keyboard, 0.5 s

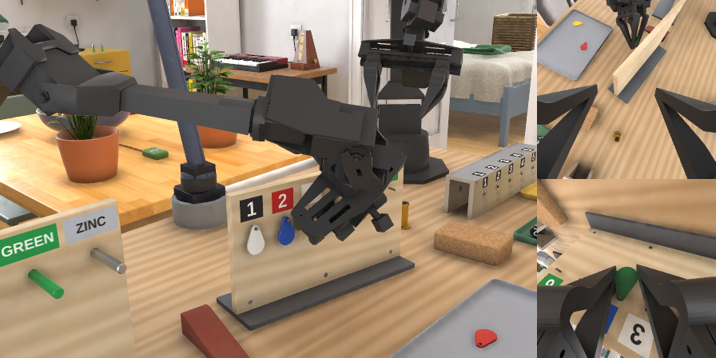R 89 299 703, 2 75 66, -75 45 -49, 23. L 182 186 856, -29 76 -58, -92 -7 38, 66. Camera 402, -1 32 95, 100 3 0

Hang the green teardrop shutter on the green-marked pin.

R> d62 w44 i9 q1 l13 x10
